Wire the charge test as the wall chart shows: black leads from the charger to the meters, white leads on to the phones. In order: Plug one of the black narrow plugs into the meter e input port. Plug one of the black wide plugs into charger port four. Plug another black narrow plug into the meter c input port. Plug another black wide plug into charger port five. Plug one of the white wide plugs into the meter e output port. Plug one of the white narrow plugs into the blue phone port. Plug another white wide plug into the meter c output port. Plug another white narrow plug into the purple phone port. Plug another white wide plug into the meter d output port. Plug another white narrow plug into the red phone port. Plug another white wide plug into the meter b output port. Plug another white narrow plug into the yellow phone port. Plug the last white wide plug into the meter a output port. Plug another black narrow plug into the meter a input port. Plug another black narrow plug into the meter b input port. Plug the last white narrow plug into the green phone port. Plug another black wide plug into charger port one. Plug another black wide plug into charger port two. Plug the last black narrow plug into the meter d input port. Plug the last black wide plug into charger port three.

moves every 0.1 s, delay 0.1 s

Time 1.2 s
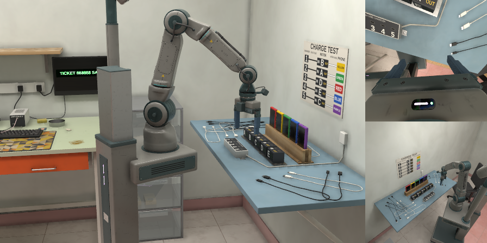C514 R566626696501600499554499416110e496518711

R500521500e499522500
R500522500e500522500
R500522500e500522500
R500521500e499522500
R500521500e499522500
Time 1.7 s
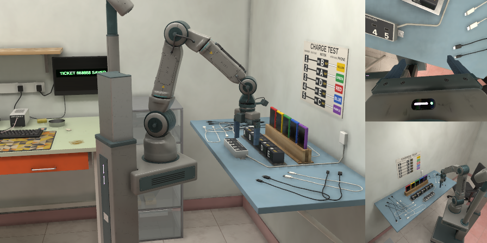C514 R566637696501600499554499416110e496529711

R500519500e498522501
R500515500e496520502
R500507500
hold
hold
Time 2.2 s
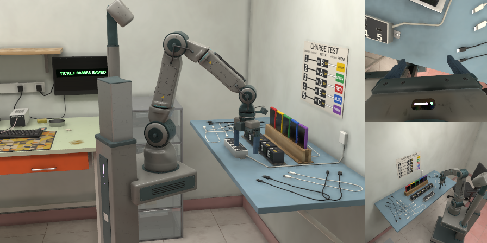C514 R566644696501600499554499416110e494536711

hold
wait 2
B500500503
B501500510
B503500520
B505500531
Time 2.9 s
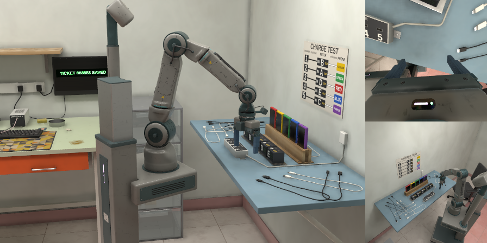C514 R567644698501600500556499417110e495536712

B506500540
R500501501 B507500548
B508500556
B509501563
B510501569
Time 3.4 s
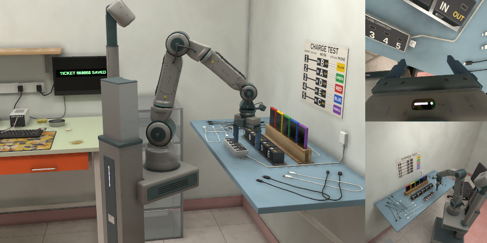C514 R570644716501600500568499426110e497536719

B511501574
B511501579
R500500501 B512501584
B513501588
B513501589
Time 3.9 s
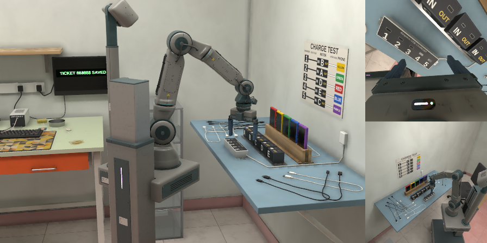C514 R567644751501600500586499450110e497536732

B513501590
B513501590
B513501590
R500500500 B513501588
B512501585
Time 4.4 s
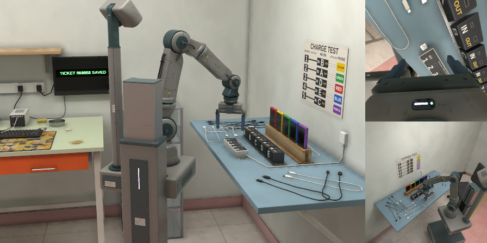C514 R554644785501600500598499479110e493536745

B512501581
B511501576
B510501570
B509501563
B508501556
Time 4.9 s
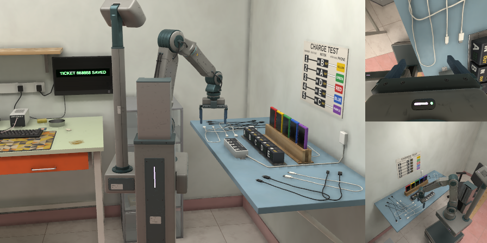C514 R537644807501600500600499502110e486536755

B507501548
R501500499 B506501539
B504501530
B503501521
B502501512
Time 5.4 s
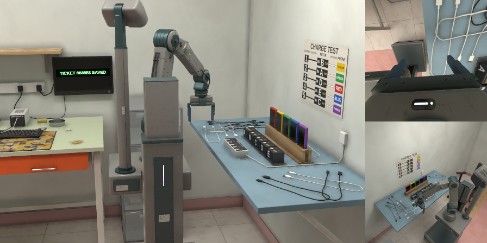C514 R524644819501600500599499517110e482536759

B499501504
B491501500
B479501499
R501499499 B466500501
B455500504
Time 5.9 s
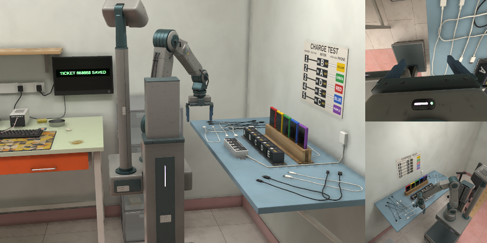C514 R524644814501600500598499517110e483536752

B446500505
R500500499 B439500503
B433500503
B429500503
B428500503
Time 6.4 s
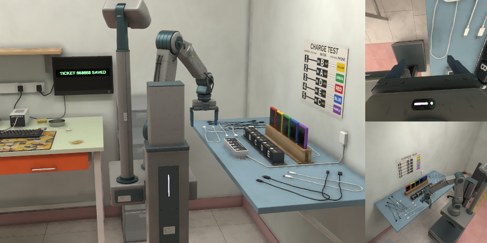C514 R529644786501600500598499518110e489536722

B429499502
B433499502
B439499501
B446500500
B455500499
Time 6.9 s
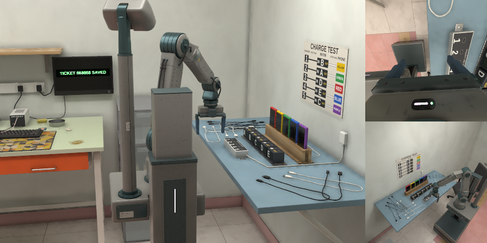C514 R536644750501600501598499518110e494536690

B465500499
B478500500
B490500500
hold
hold
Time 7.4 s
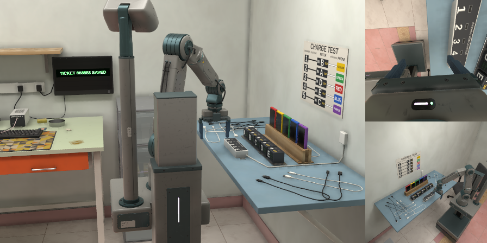C514 R537644740501600501598499518110e496536680

hold
hold
R502501495501504501460 B500500500
R505502490502509503460
R510503481504516505460
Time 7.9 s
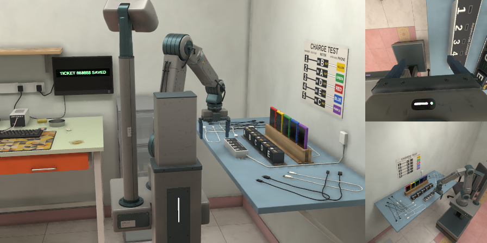C514 R538645739499600502599501513070e496536679

R513504475506521507460
R515505469506525508465
R516505468505526510500
R516505468505527511500
R516505468504527511500
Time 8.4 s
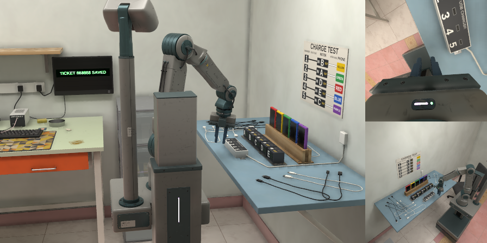C514 R545647724487598514595516473023e497535674

R516505467503526512500
R517505468503526513500
R517505467502526514500
R516504467501526514500
R516504467500525515500
